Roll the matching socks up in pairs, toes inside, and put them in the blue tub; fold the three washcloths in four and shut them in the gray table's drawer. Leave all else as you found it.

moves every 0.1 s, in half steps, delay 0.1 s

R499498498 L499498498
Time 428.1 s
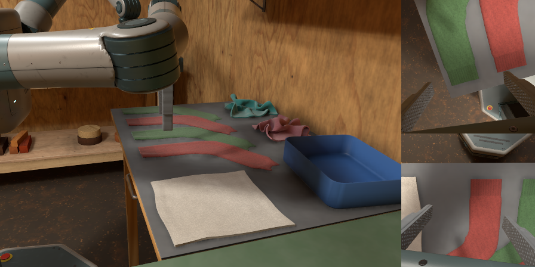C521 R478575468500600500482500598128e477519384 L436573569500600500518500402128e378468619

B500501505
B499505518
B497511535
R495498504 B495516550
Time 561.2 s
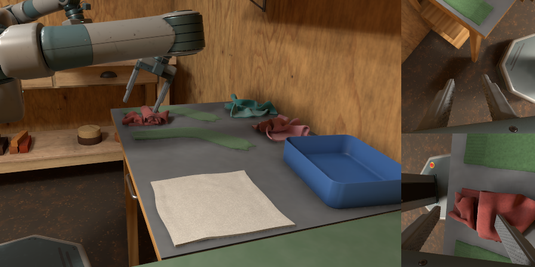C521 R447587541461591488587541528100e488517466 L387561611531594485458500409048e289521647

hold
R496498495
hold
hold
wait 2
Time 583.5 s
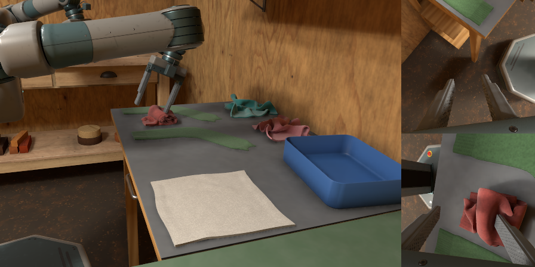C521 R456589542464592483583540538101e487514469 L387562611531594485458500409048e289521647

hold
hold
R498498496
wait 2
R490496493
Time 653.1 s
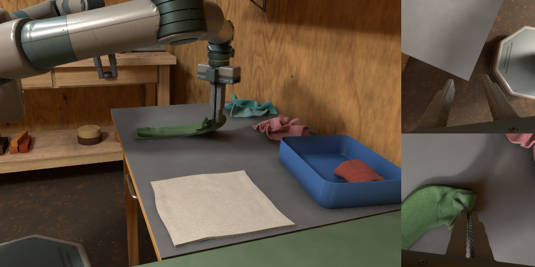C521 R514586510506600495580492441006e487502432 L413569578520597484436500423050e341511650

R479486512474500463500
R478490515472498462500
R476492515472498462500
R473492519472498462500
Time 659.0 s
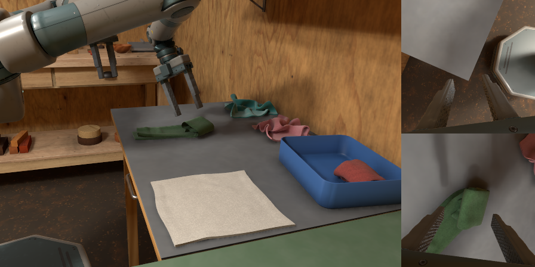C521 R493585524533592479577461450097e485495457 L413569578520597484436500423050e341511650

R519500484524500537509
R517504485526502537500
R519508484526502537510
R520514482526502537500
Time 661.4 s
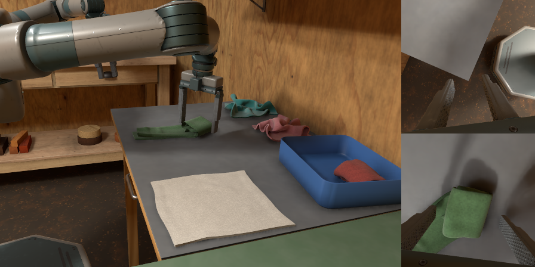C521 R499597518495600503585506448119e490513434 L413569578520597484436500423050e341511650

R503512497499500498500
R505504496500502500492
R506500493e500498500
R509498491501502502492
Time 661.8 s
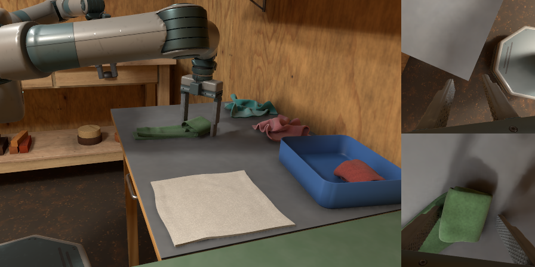C521 R500599518495600503585505448103e490514433 L413569578520597484436500423050e341511650

R513498490
R515500489501500502492
R518500487
R520498486503502501492
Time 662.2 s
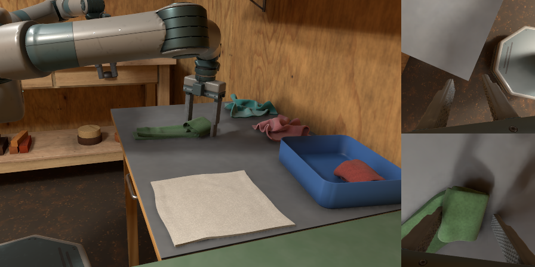C521 R502600516494600503585506447087e490514432 L413569578520597484436500423050e341511650

R523498483
R521498484
R516498486
hold
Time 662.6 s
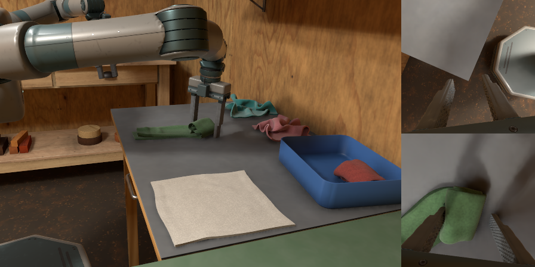C521 R506600514494600504584507446079e490515430 L413569578520597484436500423050e341511650

hold
hold
R503498497501500502492
R508498494501502502485
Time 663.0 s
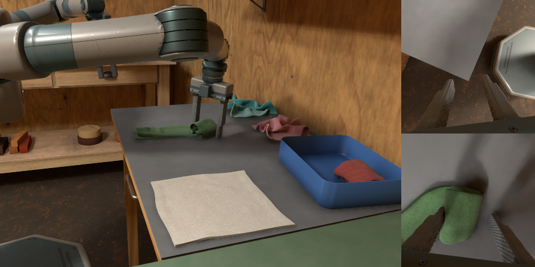C521 R507599514494600504584508446077e490515430 L413569578520597484436500423050e341511650

R512498492502502504500
R514498491502502504493
R513498490502502504500
R513498490503502503492
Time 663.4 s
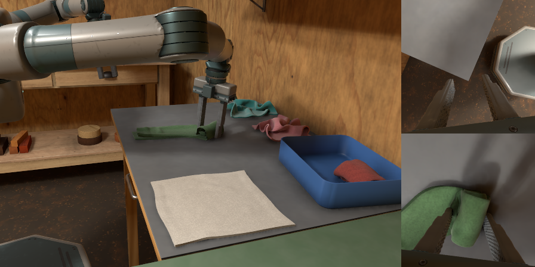C521 R509600512492600505583510446057e490516429 L413569578520597484436500423050e341511650

R511498490
R511498490503502503500
R508498494
hold
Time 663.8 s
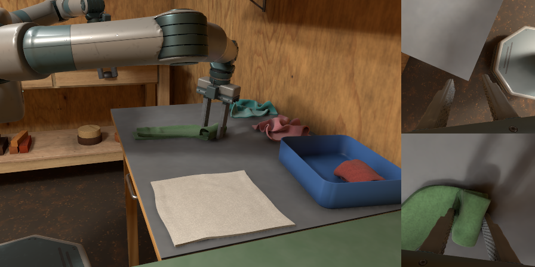C521 R511599511490599507583512445049e490516427 L413569578520597484436500423050e341511650

hold
hold
R495496503502500504509
R491494504506502508517
R489490505509502514500
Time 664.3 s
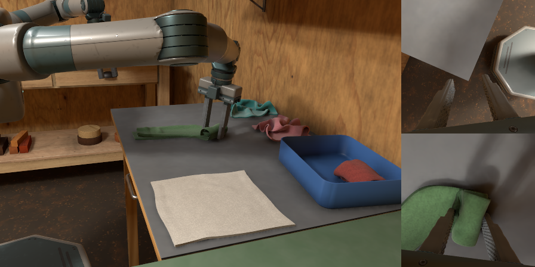C521 R511599511489599507582513445066e490517427 L413569578520597484436500423050e341511650

R489490505512502516508
R491488504514502520500
R491486504517500523509
R491482504517500523500
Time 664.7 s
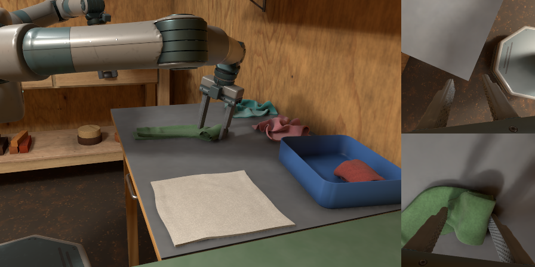C521 R510598512480597514580525445083e490520425 L413569578520597484436500423050e341511650

R491482504518500525508
R491480504515500524500
R491482504515502524500
R493486503
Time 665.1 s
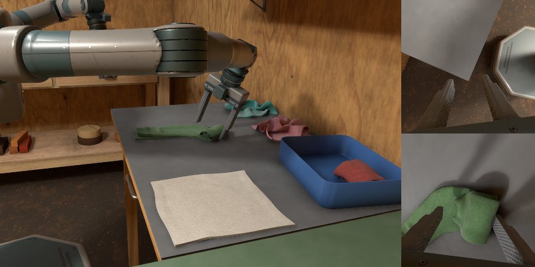C521 R509595513467591523575541448091e490523423 L413569578520597484436500423050e341511650

R496490502507500510500
R497494499503500503500
hold
hold
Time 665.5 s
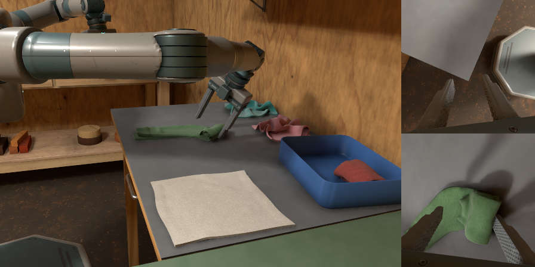C521 R508594513461588527573547450091e490525422 L413569578520597484436500423050e341511650

hold
R500506500492500488492
R502512499483502477485
R502518499477502469500e500464520
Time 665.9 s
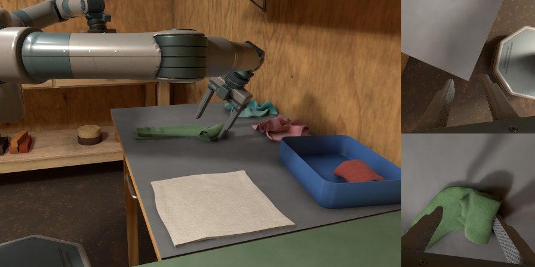C521 R508595513464590525574544449076e490523423 L413569578520597484436500423050e341511650

R501518497474502463494e500460524
R501518497474502463500e500460529
R502516499475502465492e500466533
R502512499482502475500e501476530
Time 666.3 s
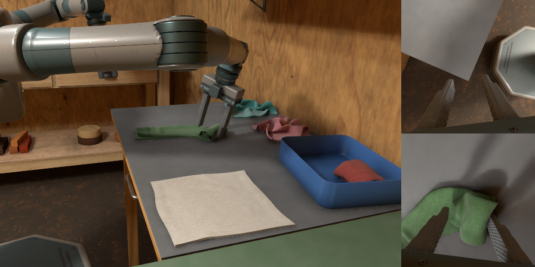C521 R509598513483598512579521443062e490517427 L413569578520597484436500423050e341511650

R500506500491502486491
R499502498498502496500
R499500498503500503490
R499498498505500506490
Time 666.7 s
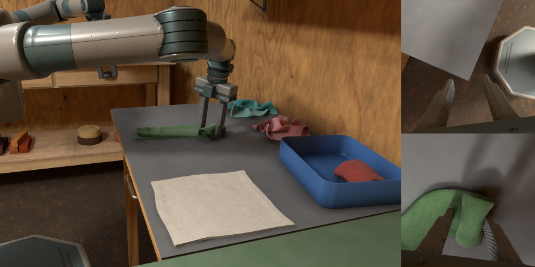C521 R509599513491599507580512441043e490515428 L413569578520597484436500423050e341511650

R499498498506500508492
R501498497506500508500
R501498497506500508492
R505498496505500506500
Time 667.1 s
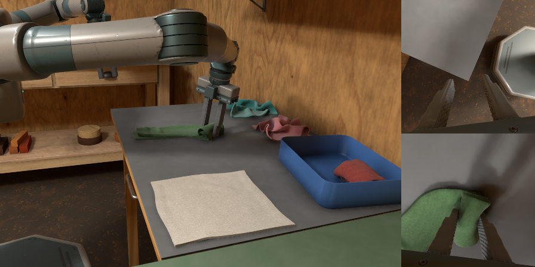C521 R509599513487599510579517442027e490517427 L413569578520597484436500423050e341511650

R504498494505500506490
R507498492506500508500
R509498491506500508500
R507498492
